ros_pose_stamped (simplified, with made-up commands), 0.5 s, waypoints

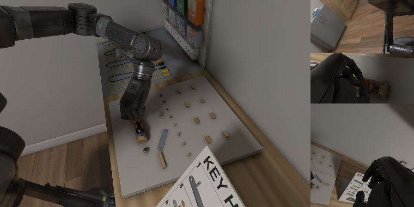R 299 46 563, 0 0 -100, 100 0 0, 11, tips 18 29 106, 17 65 108, 6 44 74, -10 40 66, -21 39 60. L 355 209 75, 0 0 -100, 54 84 0, 1, tips 18 -34 106, 19 -57 107, 6 -44 66, -10 -42 59, -22 -40 53. Base. Camera 472 -204 533, -8 71 -70, 99 -1 -12
right_pose: {position: {x: 0.2986, y: 0.0461, z: 0.5627}, orientation: {x: 0.707, y: 0.707, z: -0.002, w: 0.001}}
right_gripper: {position: 0.0110}
right_thumb: {thumb_x: 0.0176, thumb_y: 0.0285, thumb_z: 0.1063}
right_index: {index_x: 0.0174, index_y: 0.0653, index_z: 0.1077}
right_middle: {middle_x: 0.0061, middle_y: 0.0438, middle_z: 0.0742}
right_ring: {ring_x: -0.0102, ring_y: 0.0400, ring_z: 0.0663}
right_little: {little_x: -0.0210, little_y: 0.0391, little_z: 0.0600}
left_pose: {position: {x: 0.3554, y: 0.2090, z: 0.0748}, orientation: {x: 0.281, y: 0.960, z: 0.000, w: 0.000}}
left_gripper: {position: 0.0015}
left_thumb: {thumb_x: 0.0175, thumb_y: -0.0342, thumb_z: 0.1063}
left_index: {index_x: 0.0190, index_y: -0.0568, index_z: 0.1075}
left_middle: {middle_x: 0.0065, middle_y: -0.0445, middle_z: 0.0662}
left_ring: {ring_x: -0.0098, ring_y: -0.0418, ring_z: 0.0589}
left_little: {little_x: -0.0219, little_y: -0.0405, little_z: 0.0532}
base: {forward: 0.0000, left: 0.0000, turn_left: 0.000}

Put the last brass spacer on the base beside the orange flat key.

right_pose: {position: {x: 0.2988, y: 0.0460, z: 0.5626}, orientation: {x: 0.707, y: 0.707, z: -0.002, w: 0.001}}
right_gripper: {position: 0.0112}
right_thumb: {thumb_x: 0.0178, thumb_y: 0.0278, thumb_z: 0.1065}
right_index: {index_x: 0.0173, index_y: 0.0654, index_z: 0.1077}
right_middle: {middle_x: 0.0061, middle_y: 0.0439, middle_z: 0.0748}
right_ring: {ring_x: -0.0103, ring_y: 0.0408, ring_z: 0.0659}
right_little: {little_x: -0.0204, little_y: 0.0388, little_z: 0.0599}
left_pose: {position: {x: 0.3550, y: 0.2097, z: 0.0670}, orientation: {x: 0.281, y: 0.959, z: 0.033, w: 0.007}}
left_gripper: {position: 0.0000}
left_thumb: {thumb_x: 0.0176, thumb_y: -0.0366, thumb_z: 0.1050}
left_index: {index_x: 0.0194, index_y: -0.0541, index_z: 0.1060}
left_middle: {middle_x: 0.0065, middle_y: -0.0445, middle_z: 0.0663}
left_ring: {ring_x: -0.0099, ring_y: -0.0419, ring_z: 0.0591}
left_little: {little_x: -0.0216, little_y: -0.0405, little_z: 0.0532}
base: {forward: 0.0000, left: -0.0001, turn_left: 0.000}
